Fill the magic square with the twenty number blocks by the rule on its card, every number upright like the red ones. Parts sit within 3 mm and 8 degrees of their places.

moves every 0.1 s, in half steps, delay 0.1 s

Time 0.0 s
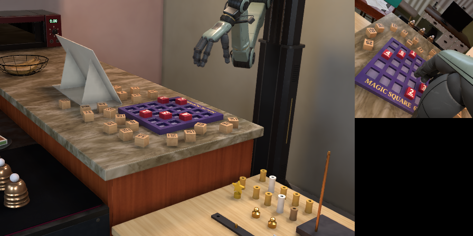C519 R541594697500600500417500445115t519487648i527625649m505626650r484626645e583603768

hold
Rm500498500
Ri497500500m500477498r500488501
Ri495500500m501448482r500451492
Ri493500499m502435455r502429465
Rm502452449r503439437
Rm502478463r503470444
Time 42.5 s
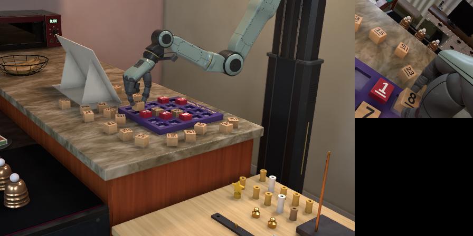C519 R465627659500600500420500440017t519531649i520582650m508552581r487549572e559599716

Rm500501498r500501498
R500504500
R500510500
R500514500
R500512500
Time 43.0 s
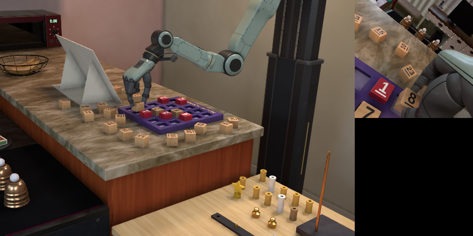C519 R464629659500600500420500440017t519531649i520582650m508553578r487550569e559600716

hold
hold
hold
R502502500
R502504500502502498500
R500506500
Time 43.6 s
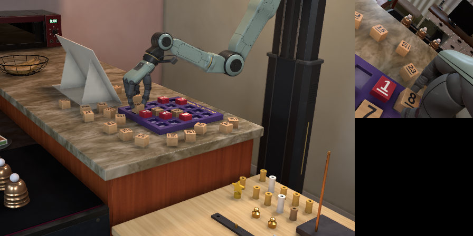C519 R465630659501600500420501440018t519531649i520582650m508553578r487550569e559600716

R500510500500500500500
R500512500
R500510502
hold
R500502500
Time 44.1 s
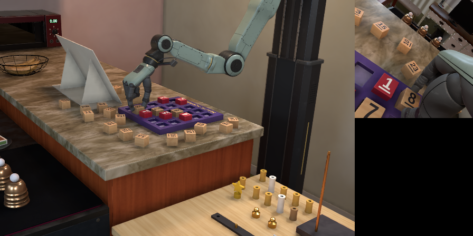C519 R465633659501600500420501440017t520531649i520582650m508553578r487550569e560600717

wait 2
Rt500505499i500495499r500501500
R500502500t500502500i500498500
Rt500499500i500501500r500499500
Rr500499500
Rt500499500i500501500
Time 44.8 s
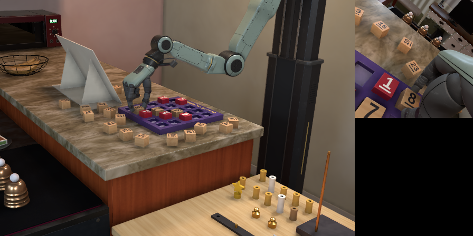C519 R465633659501600500420501440019t519530649i520583651m508553578r487550570e560600717

R502498500t500499500i500501500
R500494500t500497500i500503500
R498486500t500495500i499505500m500499503r500500503
R490472501502502502500t500496500i499504500m500499507r500499506
R476464503503504504500i499502500m500499508r500499507
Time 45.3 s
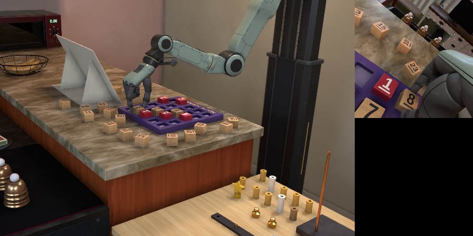C519 R465632659501600500420501440023t519527649i520586651m508553579r487550570e559600716

R448472505507506507500m500500507r500499506
R422488507512510512500m500500503r500500504
R402500508512512516500m500500503r500500503
R394508509514514516500m500501502
R394510511514514516500
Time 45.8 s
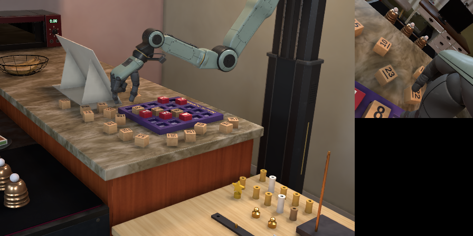C519 R445627661492599510415498447026t519525649i519588651m508551588r487548579e546590711

R400510510514512516500
R414510508512512514500
R428510506512510514500
R436514505510508513500
R446516504508508511500
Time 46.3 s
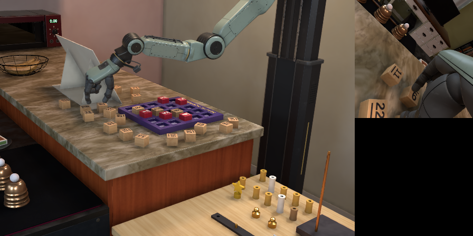C519 R422630664483596522410494456027t519525649i519588651m508552589r487548579e535579705

R456516504507506507500
R472514502505502505500
hold
hold
hold
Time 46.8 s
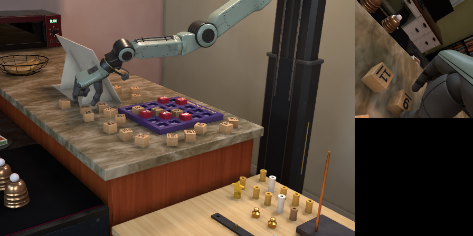C519 R412633665479594528409492459027t519525649i519588651m508552589r487548579e527568702

R500504500t500501500i500497500
R500518500t501505500i501493500
R500530500t500506500i501492500
R500526500i501492500
R500510500t500505500i501492500
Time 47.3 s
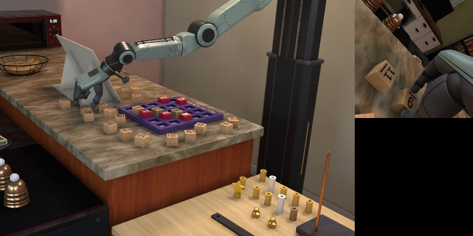C519 R412637665479594528409492459019t519529649i520582651m508552589r487548579e526566701

Rt501503499i501495499
Rt501507498i501492497m500500497r500500497
Rm500500496r500500496
R500504500t502509499i501491498
Rm500500496r500500497
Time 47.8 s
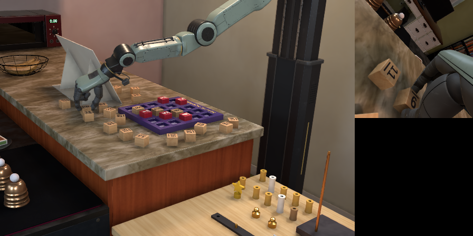C519 R412638665479594528409491459018t519529648i520580650m508553586r487548576e526566701

R500500500m500500496r500500497
R500496500
R500488500m500500496r500500497
R500474500
R500462500t500508498m500500497r500501497
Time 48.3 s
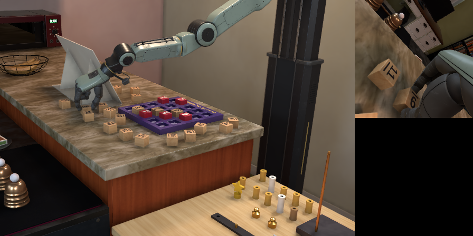C519 R412636665479594528409491459018t520529649i521580650m508553581r487549572e527568702

R500472500
hold
Rm500501499r500502499
hold
R502496500
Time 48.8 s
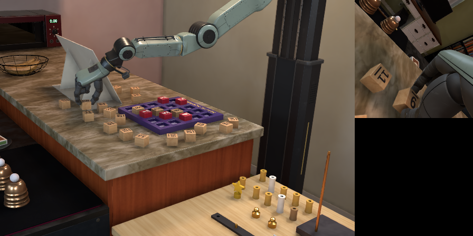C519 R412632665479594528409491459018t520529649i521580650m508553578r487550570e528568702

R511482492500492500500
R522470483500482500500
R536470471500468500500
R549478461500456500500
R560488453500448498500
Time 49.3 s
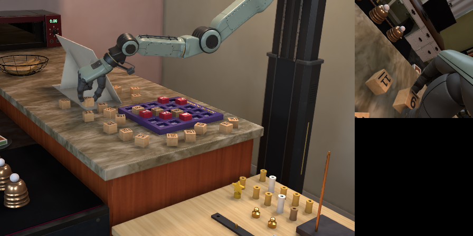C519 R418626660474594524418491444018t520529649i521580650m508554578r487551569e534578705

R567494446500442498500
R569500444500438498500
R569502444502438498500
R571502442500436498500
R571500442500436498500
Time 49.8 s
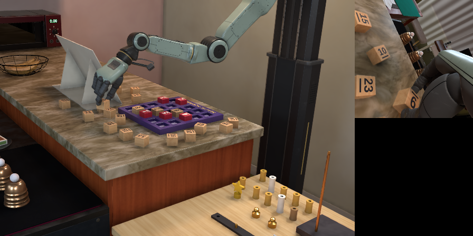C519 R436625645465593508460493408018t520529649i521580650m508554578r487551569e541585707

R569500444500436498500
R569500442500436498500
R569506442500436498500
R569516442500436498500
R567528442501438496500
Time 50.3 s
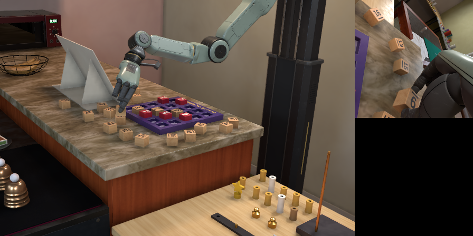C519 R455626628466593487520493402018t520529649i521580650m508554578r487551569e539582704

R563536445502442498500
R552538454500452498500
R534540471500466498500
R518530483500482498500
R507516495500494498500
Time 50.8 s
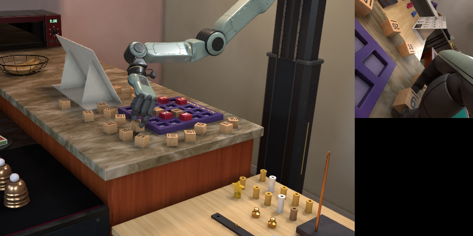C519 R469636616475594475559494420018t520529649i521580650m508554578r487551569e534572696

R502506500
hold
Rt502509499
hold
Ri501492499
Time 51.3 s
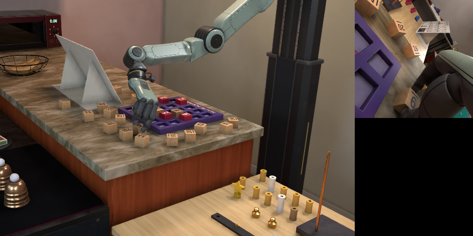C519 R470637615476594474560493420018t520529649i521580650m508554578r487551569e534572696

Rt500504499i500496499
R500502502t499500500i500499500
Rt499499500i500500499
Rt499499500i500501500
Ri500501500
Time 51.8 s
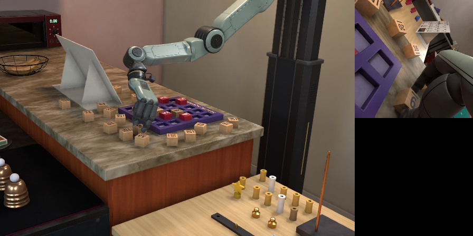C519 R470637616476594474560493420020t520528649i520581651m508554578r487551569e534572696

Rt500498499i500502500
R500498500t500495500i499505500m500500501r500500501
R500494500t500495500i499506500m500499506r500498505
R500486500500504500500t500498500m500500507r500499506
R500476498502514498500t500501500m500500507r500499506
